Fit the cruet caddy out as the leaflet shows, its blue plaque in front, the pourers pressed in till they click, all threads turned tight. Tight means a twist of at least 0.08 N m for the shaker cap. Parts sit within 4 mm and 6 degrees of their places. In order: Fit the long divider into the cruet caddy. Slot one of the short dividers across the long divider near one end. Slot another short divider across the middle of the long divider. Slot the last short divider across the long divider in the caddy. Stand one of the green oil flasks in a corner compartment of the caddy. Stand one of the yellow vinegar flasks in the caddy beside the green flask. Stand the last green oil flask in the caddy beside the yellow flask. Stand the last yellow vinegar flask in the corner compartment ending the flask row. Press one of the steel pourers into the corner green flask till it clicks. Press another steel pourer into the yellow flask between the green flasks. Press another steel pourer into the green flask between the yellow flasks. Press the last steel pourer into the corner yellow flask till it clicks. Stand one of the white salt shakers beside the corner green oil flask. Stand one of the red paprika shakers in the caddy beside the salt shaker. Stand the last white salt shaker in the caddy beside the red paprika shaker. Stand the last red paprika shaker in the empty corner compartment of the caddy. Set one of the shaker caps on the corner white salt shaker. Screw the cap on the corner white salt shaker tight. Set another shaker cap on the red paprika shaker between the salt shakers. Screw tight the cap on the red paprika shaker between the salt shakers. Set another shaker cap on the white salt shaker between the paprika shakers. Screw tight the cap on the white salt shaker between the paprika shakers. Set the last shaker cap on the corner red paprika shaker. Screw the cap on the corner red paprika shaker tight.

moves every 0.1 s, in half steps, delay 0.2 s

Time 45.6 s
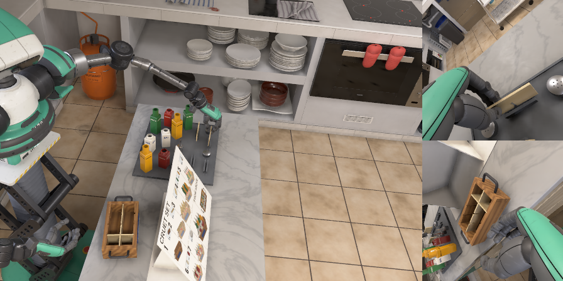C541 R410772446531508595561574474030t515524625i521570625m504569625r488570622l472572609e298726406 L527787601501600500401501511000t515462624i524448626m507448625r490460560l479460554e425712620

L486386472498520500500
L480390462500520500500r500499499l500499499e484472515
L473398450500522500500e489470512
L466408436500520500500e487478509
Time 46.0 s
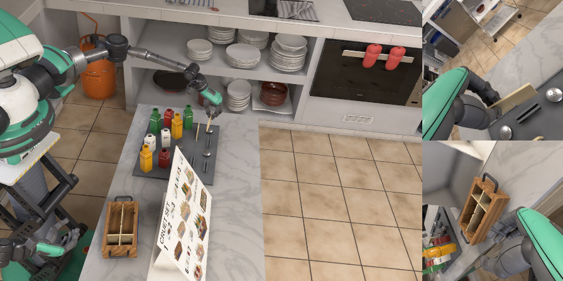C541 R410772446531508595561574474030t515524625i521570625m504569625r488570622l472572609e298726406 L525764598501600500403501524000t515462624i524448626m507448625r490459557l478459552e420706625

L457426422498520500500r500499499
L452444410498520500500
L449460405500522502500
L446470399500522502500
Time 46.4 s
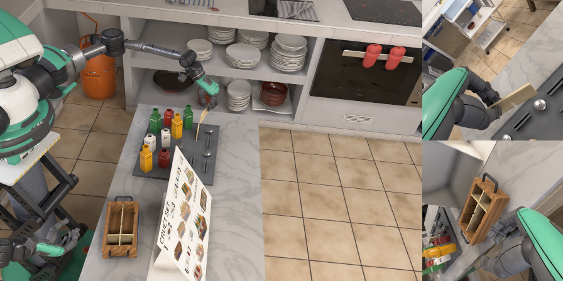C541 R410772446531508595561574474030t515524625i521570625m504569625r488570622l472572609e298726406 L519746586502600500407502537000t515462624i524448626m507448625r490458557l478458551e418702627

L444476398498520500500
L445478396498520500500
L446478399498520500500
L444476398500522502500e522488485
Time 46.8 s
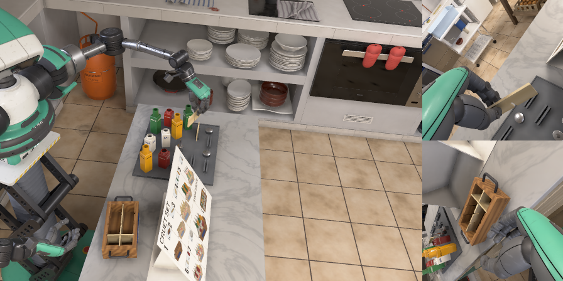C541 R410772446531508595561574474030t515524625i521570625m504569625r488570622l472572609e298726406 L508739566503600499414503550000t515462624i524448626m507448625r490458556l478458551e417701627

L444476400500520502500e523486481
L444476398498520500500e526486476
L446478399498520500500e529490472
L446476399498522500500e533488467
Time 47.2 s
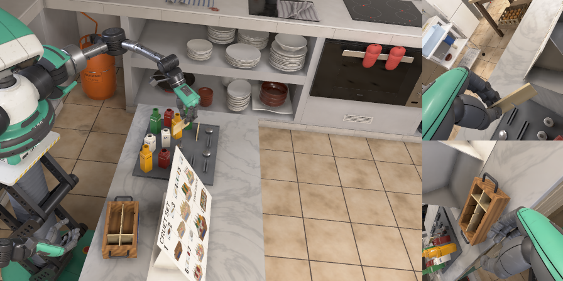C541 R410772446531508595561574474030t515524625i521570625m504569625r488570622l472572609e298726406 L497734546502600499422503562000t515462624i524448626m507448625r490458556l478458551e421699624

L446476399498522500500e536488459
L444476398498520500500e535482457
L444476400498520500500e536482453
L444476400498520500500
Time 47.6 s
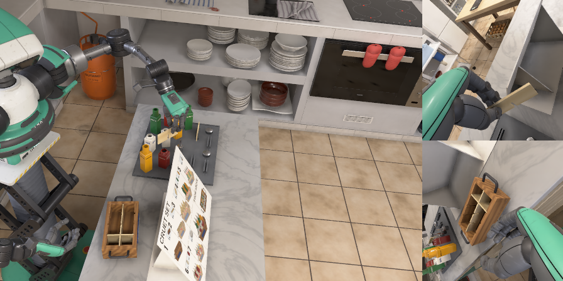C541 R410772446531508595561574474030t515524625i521570625m504569625r488570622l472572609e298725406 L486730526503600497431504573000t515462624i524448626m507448625r490458556l478458551e427697618

L446476401498520500500
L446478399498520500500
L446480399498520500500
L444482398498520500500e530478427
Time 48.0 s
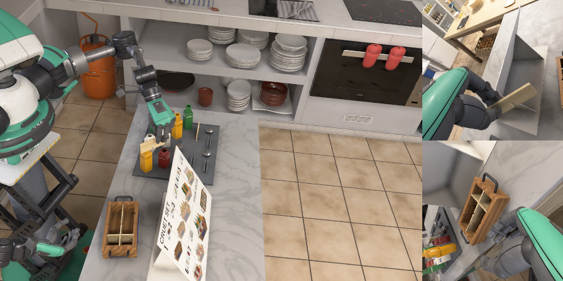C541 R410772446531508595561574474030t515524625i521570625m504569625r488570622l472572609e298726406 L474725506503600496442505581000t515462624i524448626m507448625r490458556l478458551e435694607

L445500403498520500500
L448526407498522500500
L456558419498522500500
L466582436498520500500
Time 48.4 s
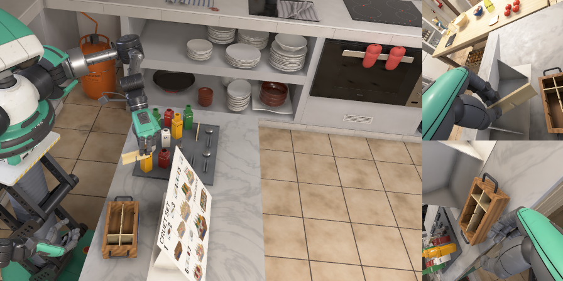C541 R410772446531508595561574474030t515524625i521570625m504569625r488570622l472572609e298726406 L463722486503600495454505589000t515462624i524448626m507448625r490458556l478458551e441690593

L474600455498520500500t503480492i498510496m498511494r499499499
L481610469498520500500e508544477
L487614478498520500500
L490614483496520499500
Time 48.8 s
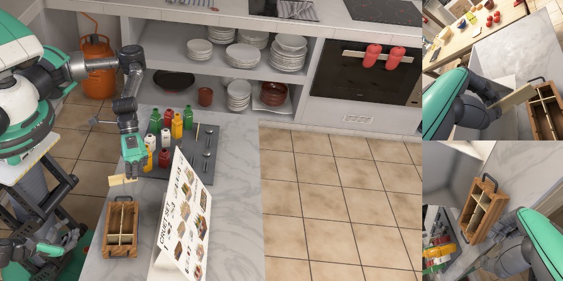C541 R410772445531508595561574474030t515524625i521570625m504569625r488570622l472572609e297726406 L456737472502600495468506594000t515462624i524448626m506448625r490457556l478458551e444696582

L492622490498520501500m501509495
L497620495498520501500e499554494
L499608498498518500500
L498592500498514500500
